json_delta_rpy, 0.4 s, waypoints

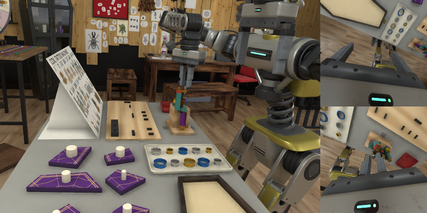R 311 -116 189, 0 0 -100, 49 -87 0, 17. L 328 252 319, 0 0 -100, 0 -100 0, 110. Base. Camera 728 706 383, -35 -89 -30, -94 35 7

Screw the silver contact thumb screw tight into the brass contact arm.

{"right": {"position": {"x": -0.3, "y": 0.2, "z": 0.1}, "rotation": {"roll": 0.0, "pitch": 0.0, "yaw": 25.3}, "grip": 0.00}, "left": {"position": {"x": -0.1, "y": 0.0, "z": 0.1}}, "base": {"forward": -0.1, "left": 0.0, "turn_left": 0.0}}
